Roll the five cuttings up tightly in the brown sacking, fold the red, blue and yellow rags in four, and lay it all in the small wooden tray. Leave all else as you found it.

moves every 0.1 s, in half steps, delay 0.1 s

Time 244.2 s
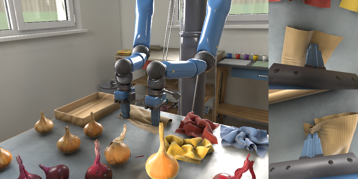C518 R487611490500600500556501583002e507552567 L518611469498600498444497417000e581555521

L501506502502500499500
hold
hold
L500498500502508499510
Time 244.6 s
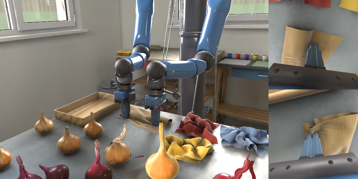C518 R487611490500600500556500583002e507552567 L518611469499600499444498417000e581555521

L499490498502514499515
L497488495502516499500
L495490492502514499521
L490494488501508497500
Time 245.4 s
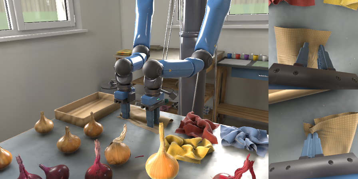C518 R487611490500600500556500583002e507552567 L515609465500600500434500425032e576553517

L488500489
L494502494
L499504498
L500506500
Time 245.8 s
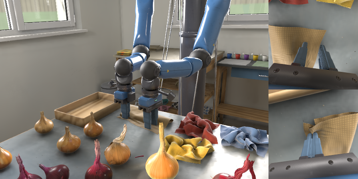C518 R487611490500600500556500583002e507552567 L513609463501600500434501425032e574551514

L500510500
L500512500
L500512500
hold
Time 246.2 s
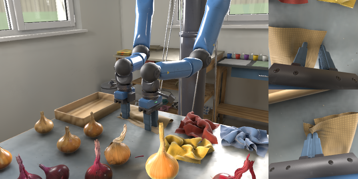C518 R487611490500600500556500583002e507552567 L513611463501600500434500425032e574552514

L500504500
hold
hold
hold
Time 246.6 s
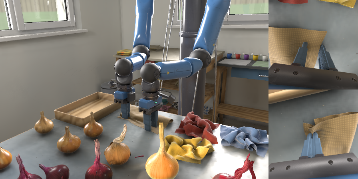C518 R487611490500600500556501583002e507552567 L513611463500600500434500425032e574551514

hold
L500504500500500500495
hold
hold
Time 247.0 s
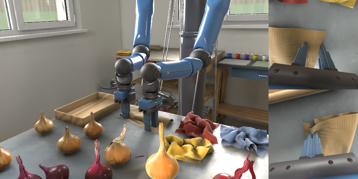C518 R487611490500600500556501583002e507552567 L513611463500600500434500425032e574552514

hold
hold
hold
L500504500500500500496
hold
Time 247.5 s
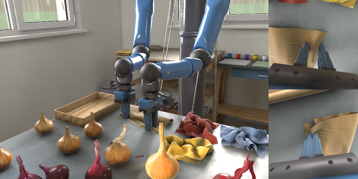C518 R487611490500600500556501583002e507552567 L513611462500600500434500425027e574552514

hold
hold
hold
hold
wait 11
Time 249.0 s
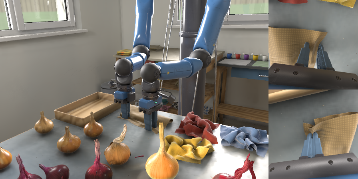C518 R487611490500600500556501583002e507552567 L513611462500600500434500425023e574552514

hold
hold
hold
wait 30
L500504500502500499495
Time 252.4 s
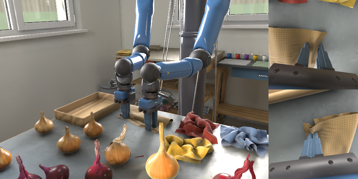C518 R487611490500600500556501583002e507552567 L513611462500600500434500425023e574552514

hold
hold
hold
L501504502500500500495
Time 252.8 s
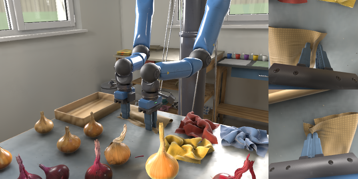C518 R487611490500600500556501583002e507552567 L513611462500600500434500425018e574551514

hold
hold
hold
L503504501500500500496
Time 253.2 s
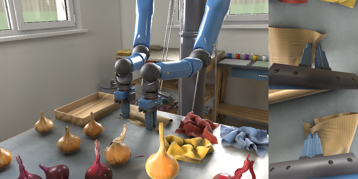C518 R487611490500600500556501583002e507552567 L513611462500600500434500425013e574552514

hold
L500504500
hold
L500504500502500499497
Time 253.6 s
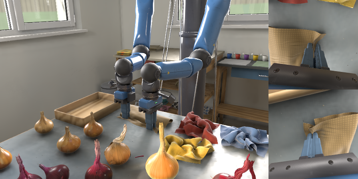C518 R487611490500600500556501583002e507552567 L513611462500600500434500425009e574552515

hold
L500504500500500500504
hold
L500504500500500500497
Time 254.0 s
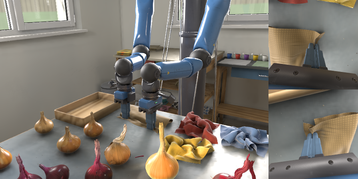C518 R487611490500600500556501583002e507552567 L513611462500600500434500425003e574552514

hold
hold
L500504500500500500504
L500504500500500500504
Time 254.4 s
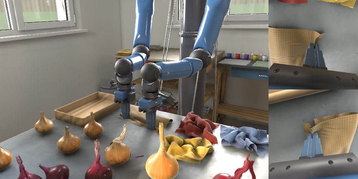C518 R487611490500600500556501583002e507552567 L513611462500600500434500425002e574552514

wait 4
L500502500
hold
hold
R501490502500502500500 L503488505500498500500
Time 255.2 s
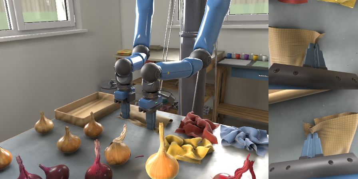C518 R487611490500600500556500583002e507552567 L513611462500600500434500425002e574552515

R503476505500504500500 L507474507500496500500
R505466508498504501500 L509466511500494500500
R509466511498504501500 L511466514498494501500
R511468514500504500500 L512466518498494501500
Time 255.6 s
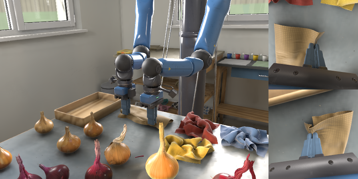C518 R488606491499600499558502581002e508552569 L515606464499600499437499422002e576553516

R511468514498504501500 L514466517498494501500
R513466516495504503500 L516466521497496502500
R516464521494502506500 L518466524493500504500
R520464527494500506500 L523464528492500505500
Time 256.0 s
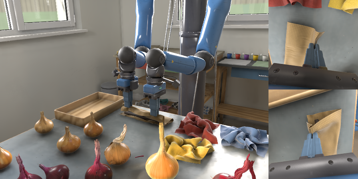C518 R490598495497600496561505579002e510554573 L518598469498600497440496420002e579555520

R522464531492500505500 L525464531493500507500
R524472530492500505500 L525472531493500507500
R525482531493500507500 L523482533492500505500
R523492533493500507500 L524492534492500505500
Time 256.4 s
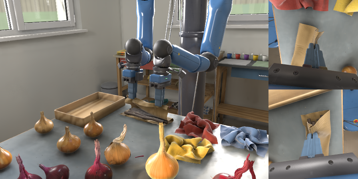C518 R495591502493599490560512579002e513557581 L523591476492599490440487421002e587558527

R526498533490500507500 L526500533491500508500
R527502535490500507500 L527502535491500508500
R528502537491500508500 L528502537490500507500
R528504537491500508500 L528502537490500507500
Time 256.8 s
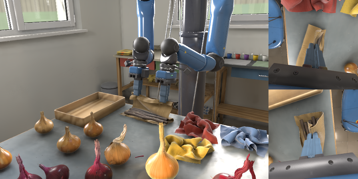C518 R501591509487598483559521578002e516559593 L529591483487598483441479422002e597560535

R527506535490500507500 L527504535493500507500
R526510533493500504500 L524510534494500506500
R526514533 L526516533
R523524533498500501500 L526524533498500501500
